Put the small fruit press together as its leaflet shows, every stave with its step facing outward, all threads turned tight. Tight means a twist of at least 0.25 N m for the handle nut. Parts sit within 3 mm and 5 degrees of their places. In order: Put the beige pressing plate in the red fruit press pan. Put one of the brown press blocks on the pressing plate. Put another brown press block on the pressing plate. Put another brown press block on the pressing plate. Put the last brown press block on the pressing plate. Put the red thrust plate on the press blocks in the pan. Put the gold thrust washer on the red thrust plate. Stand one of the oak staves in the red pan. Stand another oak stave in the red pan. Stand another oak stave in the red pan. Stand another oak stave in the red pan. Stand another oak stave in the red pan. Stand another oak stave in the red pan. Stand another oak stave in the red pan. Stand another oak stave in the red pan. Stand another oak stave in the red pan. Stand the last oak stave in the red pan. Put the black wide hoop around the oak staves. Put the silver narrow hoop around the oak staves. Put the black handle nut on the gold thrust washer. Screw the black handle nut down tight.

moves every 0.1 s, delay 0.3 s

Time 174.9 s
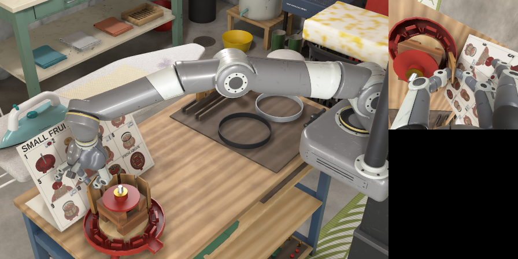C538 R423769536493598517409486540002t500486676i530595676m500511678r470595677e524678538

R499503498
R500502498499500501500
R500502499498500501500
R501502502497500501500
R501504504497500501500
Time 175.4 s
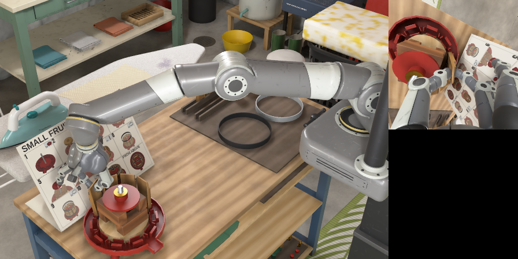C538 R424771536494598518409487540002t500486676i530595676m500511678r470595677e523680537

R502507506496500502500
R504510506495500502500
R504511508496500502500
R503510508496500501500
hold
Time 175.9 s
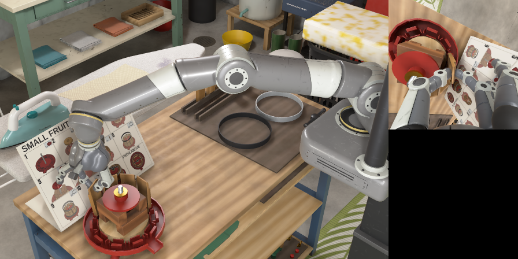C538 R425772536491599513410487541002t500486675i530595676m500511678r470595677e524675540

R502508503499500500500
hold
hold
R500502500501500499500
R499497499503500499500
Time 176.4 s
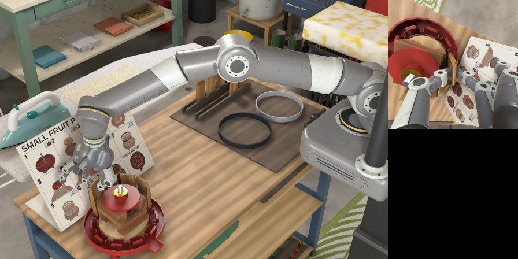C538 R425774539489599508410487541002t500486675i530595676m500511678r470595677e525670544

R496494494506500499500
R495492491508501498500
R497495493
R499500498502500500500
hold
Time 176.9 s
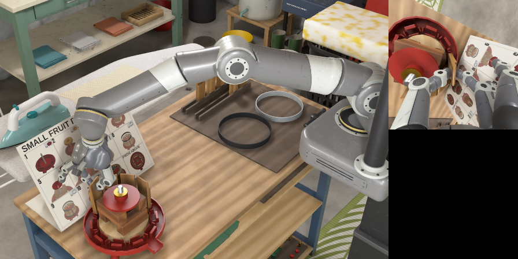C538 R425773539489599510410486541002t500486675i530595676m500511678r470595677e525672541

hold
R500500500
hold
hold
R501500501
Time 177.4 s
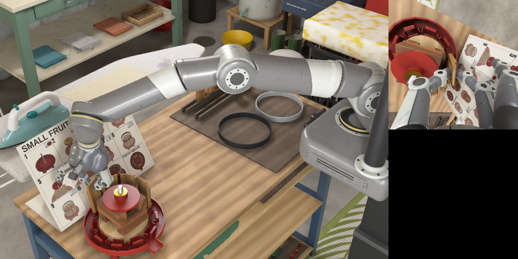C538 R424771537491598517410485541002t500486675i530595676m500511678r470595677e524675538

R502501501499500500500
R503502501498500500500
R503504502498500500500
R502505501
R500506499
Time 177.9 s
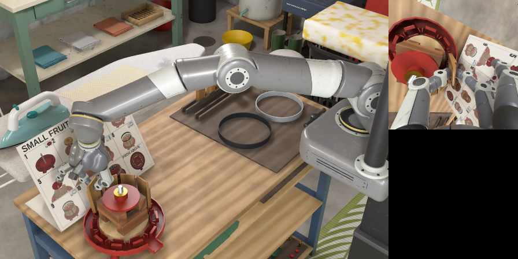C538 R424771537491598516410485541002t500486675i530595676m500511678r470595677e524674538

R500505498
R499503498
R499501499499500500500
R500501499498500501500
R501502501497500501500
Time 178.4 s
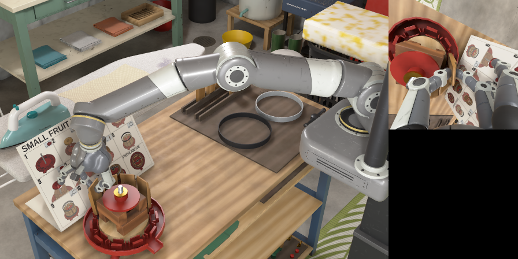C538 R425773537491599514410486541002t500486675i530595676m500511678r470595677e524674539

R502503503497500501500e501493512
R503504505496500502500e501489514
R502504507496500502500
R503503507496500502500
R503503505495500502500
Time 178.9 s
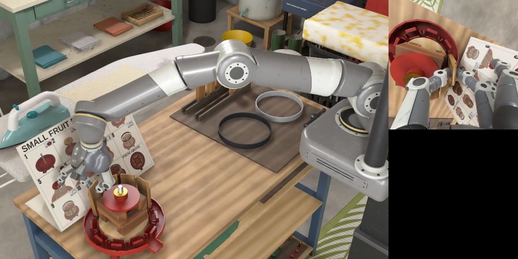C538 R425774536490599511410486541002t500486675i530595676m500511678r470595677e524673542

R502502504
hold
hold
hold
R500500501t500510496m500483493
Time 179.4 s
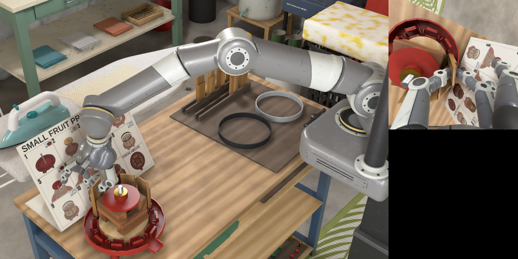C538 R426775539486599504411486542002t500486675i530595676m500511678r470595677e526668548

R500499501t500503499m500494498
Rt500499500m500501500
Rt500498500m500502500
Rt500497499m500503499
Rt500496499m500503499
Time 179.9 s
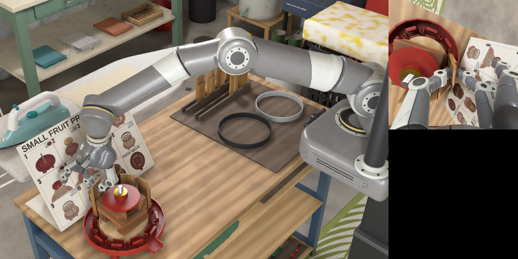C538 R426775540486599504411486542003t500485676i530595676m500512679r470595677e526668548

Rt500495500i500514493m500505499r500515492
Rt500497501i500520489m500504500r500517491
R501500500i500520488m500502500r500517490
R501496500i500516489r500513490
R501489500i500511491r500510492
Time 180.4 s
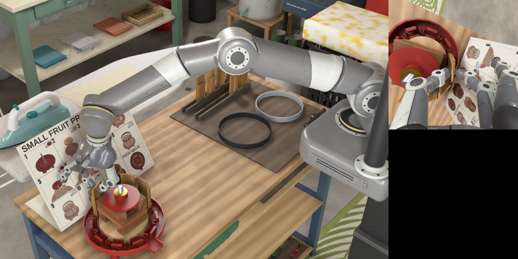C538 R426775539486599504411486542012t500481675i530598675m500516678r470598675e526668548

R501478500i500507494r500510491
R501469502500501500500r500507494
R506469509500505500500i500502498r500505496
R511475519500509500500t500496500m500504500
R518486531500516499500i500501499
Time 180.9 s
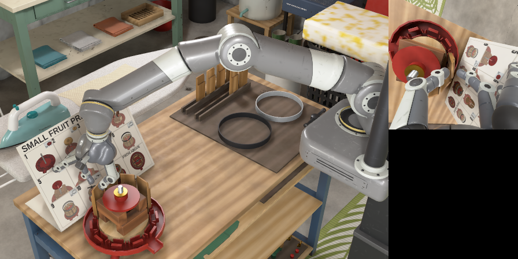C538 R426769539486599504411486542015t500479676i530622659m500518678r470620661e527664548

R524497540500522499500
R529503546500525499500
R532504551499527499500
R533504553499528499500
R532504553500528498500
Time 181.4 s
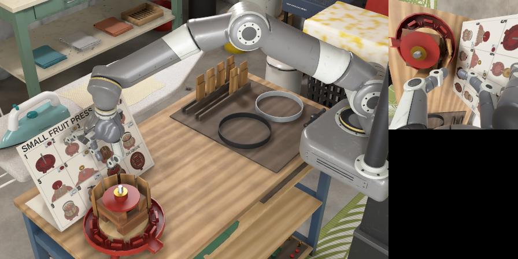C538 R433758550487599506421486559021t500476676i530624657m500521678r470625657e533651552

R532505552500529498500
R532505553499529499500
R532504553499528500500
R532505553500528499500
R532505552500528499500
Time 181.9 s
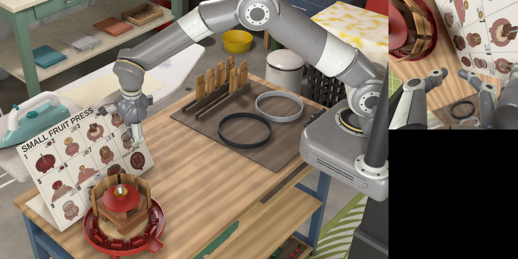C538 R453760581494599511467488594023t500475676i530625657m500522678r470625657e540641559

R532505552499528499500
R533504554499528500500e507499522
R533505554500528500500e506501522
R532505553500528500500
R532505552499528500500
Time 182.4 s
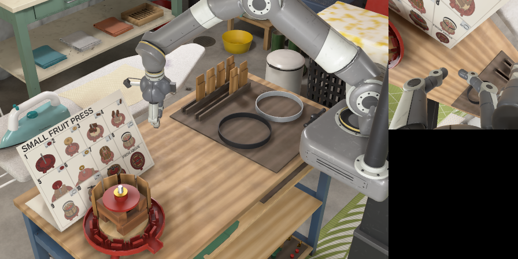C538 R469762607500599511516489598023t500475676i530625657m500522678r470625657e544638568

R532505553499528500500
R532505554500528500500
R532504553500528500500
R533505552500528500500
R533505553500528501500
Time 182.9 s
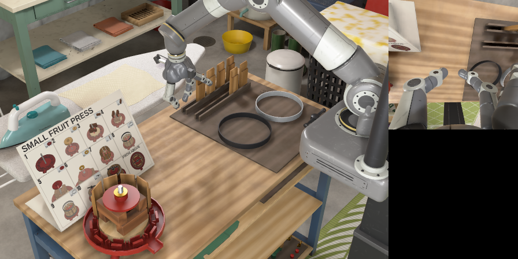C538 R490765639505600507569491572023t500475676i530625657m500522678r470625657e547640581

R533505554500528501500
R532504553500528501500
R532505553500528501500
R533505553500528501500
R533505553500528501500
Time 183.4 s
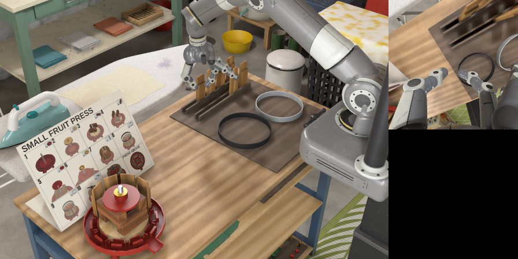C538 R508767669507600502597492525023t500475676i530625657m500522678r470625657e550648596

R533505553500528501500
R532505552501528501500
R530505549501526501500
R527505544501523501500
R521508534501517501500
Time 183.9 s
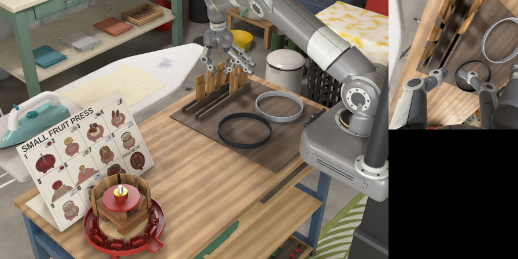C538 R527769698506600498595494470023t500475676i530625657m500522678r470625657e555662614

R514512523501512501500
R507513513501506500500
R502512505501502500500
R501508501
hold
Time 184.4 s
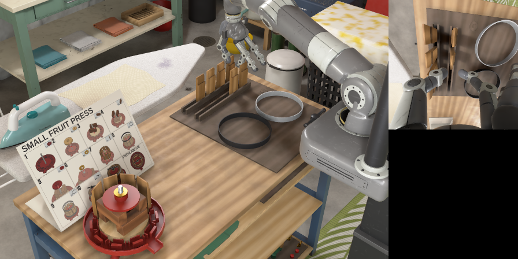C538 R540772718504600496578494437023t500475676i530625657m500522678r470625657e566680629

hold
hold
hold
R500505500
R500509500
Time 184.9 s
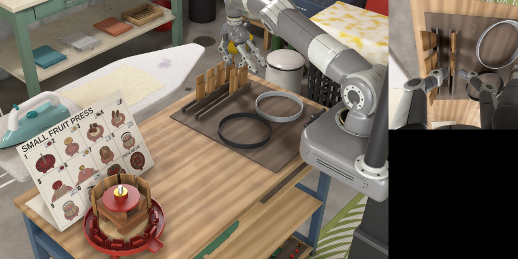C538 R541776720504600497575495434023t500475676i530625657m500522678r470625657e567683630

R500515500500501500500
R500518500t500505500m500496500
R500516499t500506500m500495500
R500511500t500506500m500495500
Rt500506500m500495500
R500503500t500506500m500495500
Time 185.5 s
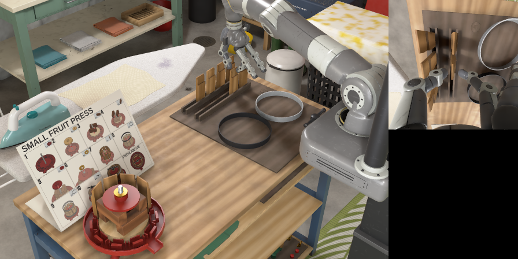C538 R541781720504600497575495434022t500476676i530625657m500521678r470625657e567686631

Rt500506500m500495500
Rt500506500m500495500
Rt500503499m500497499
Rt500507497i500496504m500489495r500496504
Rt500511494i500493506m500481491r500493506
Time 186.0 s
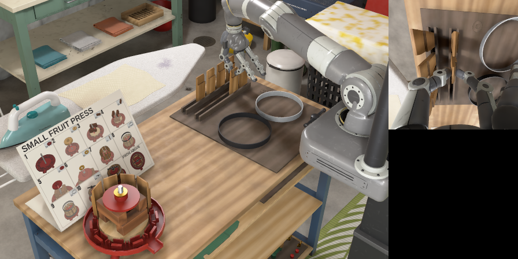C538 R541784720504600497575495434006t500485676i530625657m500514678r470625657e567688631

Rt500513494i500493506m500479490r500493506
Rt500513494i500492506m500479490r500492506
Ri500492506r500492506
R500499500i500492506r500492506
R500495500i500492505r500492505
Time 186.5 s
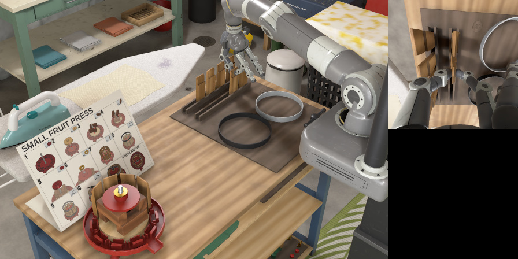C538 R541784720504600497575495434002t500487676i530619662m500513678r470619662e567688631

R500489500i500492505r500492505
R500479500i500492505r500493504
R500467500i500492505r500492504
R500455499
R499450497499498500500i500497501r500494503
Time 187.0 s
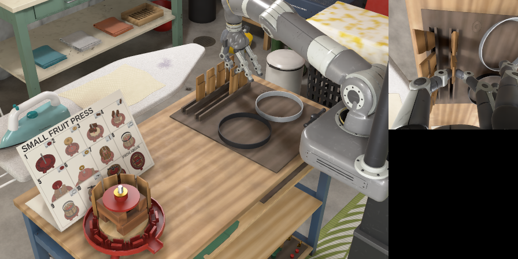C538 R541782720504600497575495434002t500487676i530607670m500513678r470607670e567686631

R494453489499493500500r500494503
R488463479499488500500i500499500
R480476466499481499500i500497501
R474486456499475499500
R470493449499471500500i500496502
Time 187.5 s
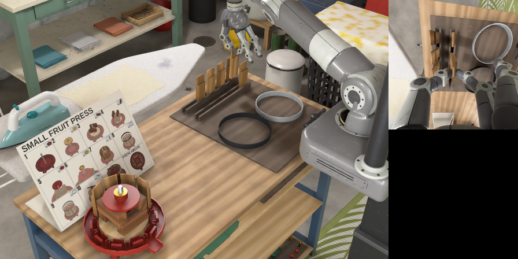C538 R541760719503600497576496436002t500487676i530599675m500513678r470598675e566672627

R469495446498469500500e491464466
R469496445498469499500
R469496447499469499500
R469497446499469499500
R469497446498469499500
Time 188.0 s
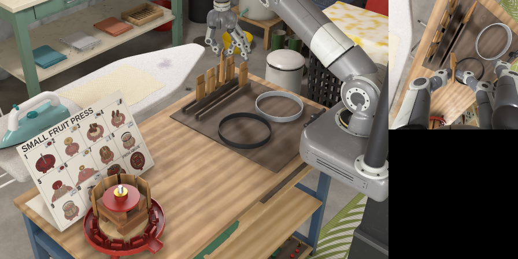C538 R525750694504600498598495481002t500487676i530595676m500513678r470595676e558650609

R470496447498469499500
R469496447499469499500
R469497446499469499500
R469497446499469499500
R470497447499470499500
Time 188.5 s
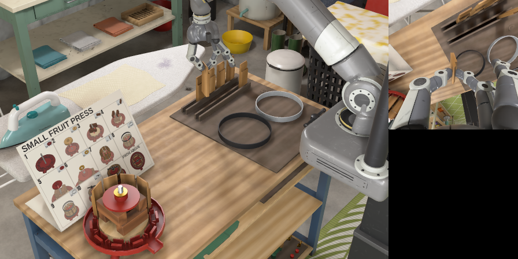C538 R510748667506600499594494535002t500487676i530594677m500513678r470595677e556637592

R470496447499470498500
R469496446499469499500
R469497446499469499500
R470497446499470499500
R469496447500470499500
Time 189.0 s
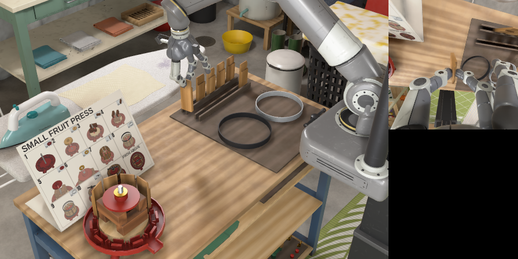C538 R492745638507600503557493582002t500487676i530594677m500513678r470595677e554631578

R469496447500469499500
R470497446500469499500
R470497447500469500500
R470497446500469500500
R469497446500469500500
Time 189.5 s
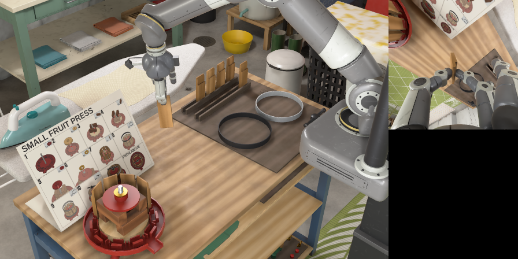C538 R473742605507600507494493600002t500487676i530594677m500513678r470595677e551631568

R469497446500469500500
R470497447501470500500
R470496447501469500500
R470497447501469500500
R470497447501469500500
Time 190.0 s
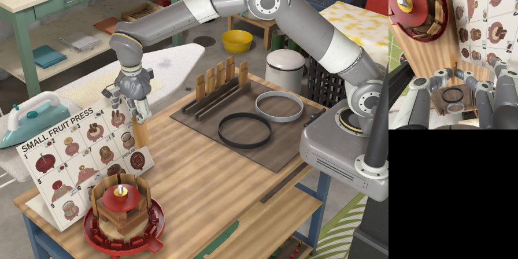C538 R457740579503599510443493582002t500487676i530594677m500513678r470595677e545635558

R470497447500469500500
R470497448500470501500
R471500450501471501500
R473506452501472501500
R479518462500478501500
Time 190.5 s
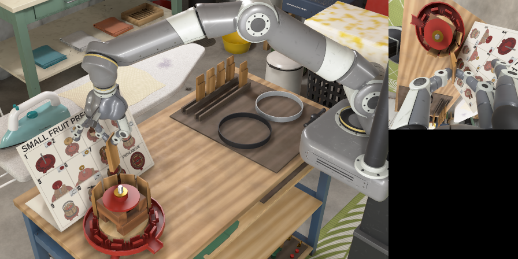C538 R439738549497599512406493535002t500487676i530594677m500513678r470595677e536647548

R485531474500484501500
R491543486500491501500
R496551494500496501500
R498548499
R500539501
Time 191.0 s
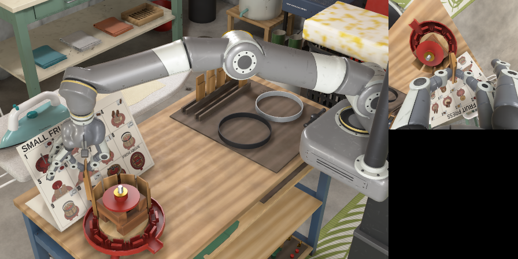C538 R424744523491599510402492483002t500487676i530594677m500513678r470595677e527667537

R501526502
R500516501
R500508501
hold
hold
